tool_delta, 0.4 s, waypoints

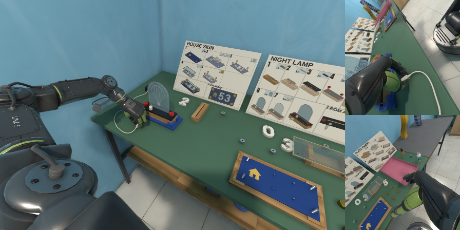R 473 197 -76, -6 65 76, 95 27 -17, 96, tips 15 -12 123, 21 106 124, 4 106 125, -13 107 122, -28 104 102. L -164 507 513, 7 99 15, -91 0 40, 9, tips 15 -32 124, 24 -57 126, 7 -57 125, -10 -40 65, -21 -39 59. Base. Head 39 41. Camera 1305, 0 66 75, 100 0 0

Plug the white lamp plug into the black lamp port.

R500500500 L498500490500500501491t502483494i498509496m499509496r500500496l501499496
